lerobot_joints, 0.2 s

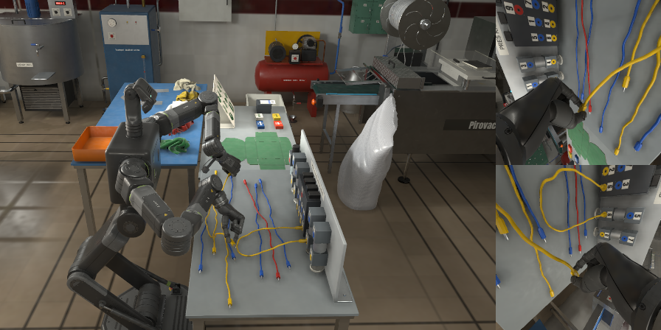R joints 75 57 -80 133 43 -104 29, 389 -293 143, -2 -69 -73, 89 32 -33, 2, tips 15 35 124, 19 59 126, 7 45 63, -10 43 56, -22 42 51. L joints 107 38 -114 129 58 -94 53, 390 214 144, -2 69 -73, -88 33 33, 3, tips 16 -34 124, 16 -57 126, 7 -46 62, -10 -43 55, -22 -42 51. Torso joints 306. Base. Camera 359 -1601 1181, 5 88 -48, 100 -5 3
{"right_j1.pos": 75.3, "right_j2.pos": 57.1, "right_j3.pos": -79.6, "right_j4.pos": 132.5, "right_j5.pos": 43.4, "right_j6.pos": -104.4, "right_j7.pos": 28.8, "right_grip.pos": 2, "right_thumb_x.pos": 15.0, "right_thumb_y.pos": 35.3, "right_thumb_z.pos": 124.4, "right_index_x.pos": 18.6, "right_index_y.pos": 58.8, "right_index_z.pos": 126.4, "right_middle_x.pos": 6.6, "right_middle_y.pos": 45.4, "right_middle_z.pos": 62.7, "right_ring_x.pos": -9.7, "right_ring_y.pos": 43.3, "right_ring_z.pos": 55.5, "right_little_x.pos": -22.2, "right_little_y.pos": 41.9, "right_little_z.pos": 50.7, "left_j1.pos": 106.8, "left_j2.pos": 38.1, "left_j3.pos": -114.3, "left_j4.pos": 129.5, "left_j5.pos": 58.0, "left_j6.pos": -93.9, "left_j7.pos": 53.2, "left_grip.pos": 3, "left_thumb_x.pos": 15.9, "left_thumb_y.pos": -33.9, "left_thumb_z.pos": 124.2, "left_index_x.pos": 16.2, "left_index_y.pos": -57.5, "left_index_z.pos": 126.1, "left_middle_x.pos": 6.6, "left_middle_y.pos": -45.6, "left_middle_z.pos": 62.2, "left_ring_x.pos": -10.1, "left_ring_y.pos": -43.1, "left_ring_z.pos": 55.4, "left_little_x.pos": -21.8, "left_little_y.pos": -41.9, "left_little_z.pos": 50.5, "t1.pos": 306.4, "forward.pos": 0.0, "left.pos": 0.0, "turn_left.pos": 0.0}

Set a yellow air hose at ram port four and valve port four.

{"right_j1.pos": 75.5, "right_j2.pos": 52.7, "right_j3.pos": -79.8, "right_j4.pos": 130.0, "right_j5.pos": 38.9, "right_j6.pos": -97.3, "right_j7.pos": 24.7, "right_grip.pos": 0, "right_thumb_x.pos": 19.0, "right_thumb_y.pos": 65.3, "right_thumb_z.pos": 111.4, "right_index_x.pos": 21.6, "right_index_y.pos": 28.9, "right_index_z.pos": 111.4, "right_middle_x.pos": 6.6, "right_middle_y.pos": 45.4, "right_middle_z.pos": 62.8, "right_ring_x.pos": -9.8, "right_ring_y.pos": 43.5, "right_ring_z.pos": 55.4, "right_little_x.pos": -21.9, "right_little_y.pos": 41.9, "right_little_z.pos": 50.9, "left_j1.pos": 106.7, "left_j2.pos": 42.3, "left_j3.pos": -114.9, "left_j4.pos": 129.0, "left_j5.pos": 48.7, "left_j6.pos": -85.1, "left_j7.pos": 45.7, "left_grip.pos": 0, "left_thumb_x.pos": 19.9, "left_thumb_y.pos": -64.9, "left_thumb_z.pos": 110.2, "left_index_x.pos": 22.2, "left_index_y.pos": -27.5, "left_index_z.pos": 111.1, "left_middle_x.pos": 6.6, "left_middle_y.pos": -45.6, "left_middle_z.pos": 62.3, "left_ring_x.pos": -10.2, "left_ring_y.pos": -43.4, "left_ring_z.pos": 55.2, "left_little_x.pos": -21.2, "left_little_y.pos": -41.5, "left_little_z.pos": 50.4, "t1.pos": 303.2, "forward.pos": 0.1, "left.pos": 0.1, "turn_left.pos": 0.0}
